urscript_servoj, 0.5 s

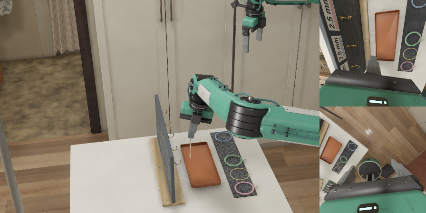R joints 111 31 -98 76 -73 97 -136, 681 -197 1203, 0 0 -100, 0 -100 0, 110. L joints 107 35 -117 85 93 -71 166, 707 242 1029, 19 9 -98, -87 -45 -21, 0. Torso joints 680. Camera -79 1574 2133, 48 -70 -54, -84 -54 -4
servoj([1.9368, 0.5456, -1.7160, 1.3277, -1.2817, 1.6906, -2.3651]) # right
rq_move(0) # right
servoj([1.8635, 0.6072, -2.0412, 1.4903, 1.6300, -1.2352, 2.9021]) # left
rq_move(255) # left
set_torso([0.680])

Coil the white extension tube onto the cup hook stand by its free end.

servoj([1.8284, 0.5966, -2.0243, 1.3541, 1.6390, -1.2380, 2.7694]) # left
rq_move(254) # left
